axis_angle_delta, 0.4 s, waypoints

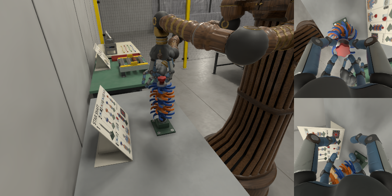R 681 -206 200, 69 14 -71, -63 60 -50, 69, tips 0 -44 179, 45 0 179, 0 45 178, -45 0 178. L 647 18 343, 1 0 -100, 91 41 1, 61, tips 0 40 179, 40 0 179, 0 -40 178, -41 0 179. Base. Camera 882 818 669, -16 -87 -48, -98 21 -6

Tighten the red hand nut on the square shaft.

right position: 0.0 0.0 0.0; index: 0.1 0.0 0.0; middle: 0.0 0.0 0.0; ring: 0.0 0.0 0.0
left position: 0.0 0.0 0.0; rotation: 0.00 0.00 1.00 44.9; gripper: 6.1; thumb: 0.0 0.0 -0.1; index: 0.0 0.0 0.0; middle: 0.0 0.0 0.0; ring: 0.0 0.0 0.0
base: 0.0 0.0 0.0
